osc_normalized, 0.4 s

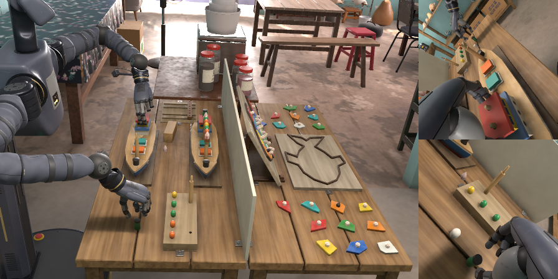R 414 -396 61, 0 0 -100, 98 18 0, 21, tips 15 22 124, 15 72 126, 7 43 74, -10 40 66, -21 40 59. L 426 145 128, 18 -1 -98, 5 100 0, 65, tips 16 -8 125, 24 -87 125, 6 -88 125, -10 -43 56, -22 -42 51. Camera 467 -1463 914, 13 87 -48, 99 -11 6

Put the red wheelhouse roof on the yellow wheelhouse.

[-0.001, 0.005, -0.041, 0.000, 0.000, 0.000, 0.64, 0.002, 0.026, -0.003, 0.003, -0.031, -0.009, 0.000, 0.000, 0.000, 0.000, 0.000, 0.000, 0.000, 0.000, 0.000, -0.001, -0.001, 0.006, 0.000, 0.000, 0.000, -0.05, -0.002, 0.112, 0.012, 0.004, -0.058, -0.001, 0.001, -0.061, 0.009, 0.000, 0.000, 0.000, 0.000, 0.000, 0.000]
